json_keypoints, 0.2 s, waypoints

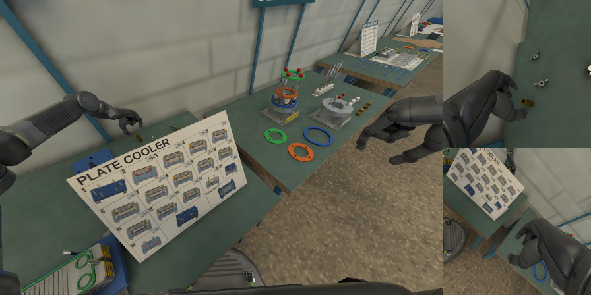R 266 -330 312, 0 0 -100, 70 71 0, 25, tips 15 19 124, 15 74 125, 6 43 74, -10 40 66, -22 39 60. L 634 376 77, 0 0 -100, -90 44 0, 33, tips 15 -14 124, 15 -80 125, 6 -44 75, -10 -40 67, -22 -39 60. Base. Head -3 46. Camera 89 -5 538, 67 -3 -74, -5 -100 0
{"right": {"points": [265.9, -330.3, 432.2, 250.3, -346.0, 312.2, 281.4, -314.2, 312.2], "thumb": [15.0, 19.2, 124.1], "index": [14.9, 74.2, 125.4], "middle": [6.0, 43.3, 73.6], "ring": [-10.0, 40.3, 66.1], "little": [-21.5, 38.6, 59.6]}, "left": {"points": [634.1, 376.2, 196.8, 610.6, 387.9, 76.8, 657.9, 364.6, 76.8], "thumb": [14.9, -13.8, 124.4], "index": [15.1, -79.6, 125.5], "middle": [6.0, -43.6, 74.8], "ring": [-9.8, -40.1, 66.5], "little": [-21.5, -38.8, 59.7]}, "base": [0.0, 0.0, 0.000], "head": [-0.047, 0.804]}

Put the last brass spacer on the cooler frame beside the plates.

{"right": {"points": [266.2, -330.0, 432.2, 250.5, -345.8, 312.3, 281.2, -314.4, 312.2], "thumb": [15.1, 19.3, 124.1], "index": [14.8, 73.8, 125.4], "middle": [5.7, 43.8, 73.5], "ring": [-10.0, 40.3, 66.2], "little": [-21.2, 38.6, 59.7]}, "left": {"points": [634.3, 381.2, 181.8, 614.1, 391.3, 61.8, 654.8, 371.2, 61.9], "thumb": [14.9, -18.8, 124.4], "index": [15.1, -74.6, 125.5], "middle": [6.0, -43.6, 74.9], "ring": [-9.9, -40.0, 65.8], "little": [-21.3, -38.7, 59.7]}, "head": [-0.061, 0.790]}
